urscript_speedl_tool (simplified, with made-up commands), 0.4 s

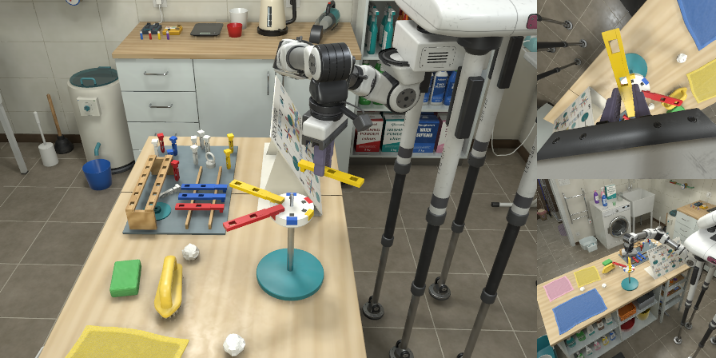R 108 534 823, -1 100 0, -53 0 -85, 21. Base. Camera 1741, 0 57 82, 100 1 0

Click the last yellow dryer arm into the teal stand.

speedl(in_tool([0.000, 0.000, 0.000, 0.00, 0.00, 0.00]), a=5)
rq_move(255)
set_base([0.015, 0.023, 0.002])
